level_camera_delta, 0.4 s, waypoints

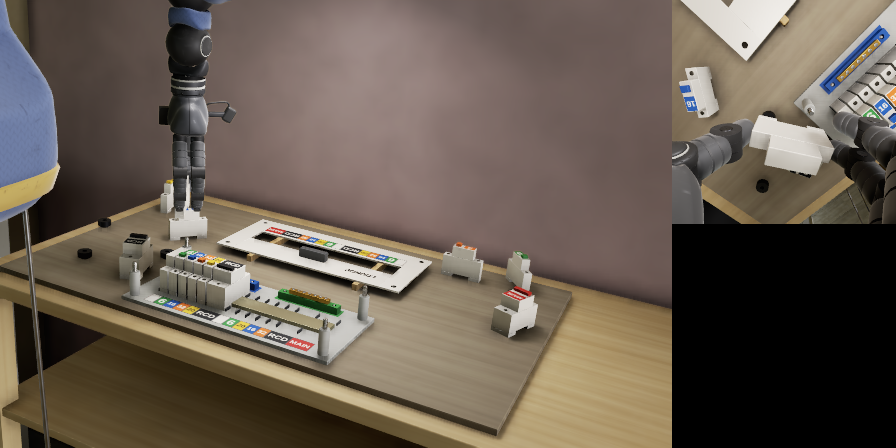R -240 440 1366, 0 100 1, 23 1 -97, 70, tips 0 -39 179, 15 55 178, -15 53 179. Base. Camera 598, 3 33 94, 100 -8 0

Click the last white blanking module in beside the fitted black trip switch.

R600499381499540500486t500519496i500500500m500472497 B500500500
